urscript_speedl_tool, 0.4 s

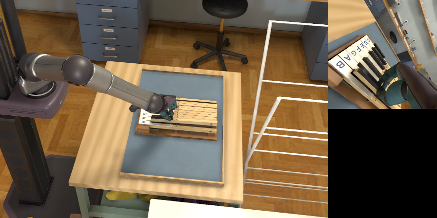R 49 1361 1273, 35 94 -1, 10 -3 99, 5, tips 14 37 124, 22 57 125, 5 57 125, -10 43 56, -22 41 51. Base. Camera 1456, 1 72 70, 100 -2 0

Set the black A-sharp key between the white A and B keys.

speedl(in_tool([0.009, -0.001, 0.018, -0.01, -0.03, 0.01]), a=5)
rq_move(255)
set_thumb([0.000, 0.000, 0.000])
set_index([0.000, 0.000, 0.000])
set_middle([0.000, 0.000, 0.000])
set_ring([0.000, 0.000, 0.000])
set_little([0.000, 0.000, 0.000])
set_base([0.000, 0.000, 0.000])
